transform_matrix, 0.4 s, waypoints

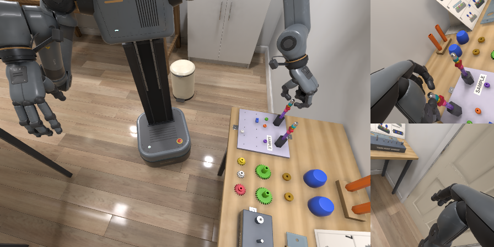R 459 -244 278, 0 0 -100, 100 0 0, 96, tips 17 -13 122, 29 106 124, 6 107 125, -18 107 121. L 477 512 151, 0 0 -100, -84 -54 0, 7, tips 17 -30 107, 25 -63 109, 6 -44 75, -13 -40 66. Base. Camera 826 41 639, -57 11 -81, 21 98 -2
right matrix: 0.000 1.000 -0.001 0.459 1.000 0.000 -0.001 -0.244 -0.001 -0.001 -1.000 0.278; gripper: 0.096; thumb: 0.017 -0.013 0.122; index: 0.029 0.106 0.124; middle: 0.006 0.107 0.125; ring: -0.018 0.107 0.121
left matrix: 0.543 -0.840 0.000 0.477 -0.840 -0.543 0.001 0.512 -0.001 -0.001 -1.000 0.151; gripper: 0.007; thumb: 0.017 -0.030 0.107; index: 0.025 -0.063 0.109; middle: 0.006 -0.044 0.075; ring: -0.013 -0.040 0.066
base: 0.000 0.000 0.000

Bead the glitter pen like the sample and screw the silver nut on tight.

right matrix: 0.000 1.000 -0.001 0.459 1.000 0.000 0.000 -0.244 0.000 -0.001 -1.000 0.278
left matrix: 0.875 -0.485 0.001 0.476 -0.485 -0.875 0.003 0.512 -0.001 -0.003 -1.000 0.151; gripper: 0.008
